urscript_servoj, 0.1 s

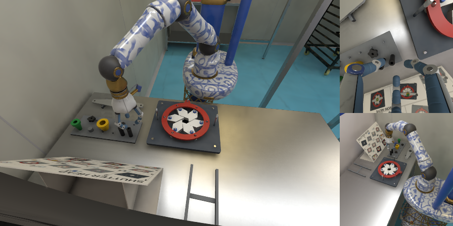R joints 34 44 2 72 0 65 -70, 533 -307 117, 0 2 -100, 79 61 1, 45, tips 0 -37 147, 24 14 147, -24 14 147. Torso joints 559. Base. Camera 920 -62 620, -67 -12 -73, -17 99 -1
servoj([0.6000, 0.7670, 0.0304, 1.2543, -0.0068, 1.1347, -1.2277])
rq_move(174)
set_thumb([0.000, -0.037, 0.147])
set_index([0.024, 0.014, 0.147])
set_middle([-0.024, 0.014, 0.147])
set_torso([0.559])
set_base([0.000, 0.000, 0.0000])

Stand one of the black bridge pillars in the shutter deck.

servoj([0.6044, 0.8166, 0.0194, 1.2080, -0.0096, 1.1167, -1.2135])
rq_move(196)
set_thumb([0.000, -0.024, 0.147])
set_index([0.021, 0.012, 0.147])
set_middle([-0.022, 0.012, 0.147])
set_base([0.000, 0.000, -0.0003])
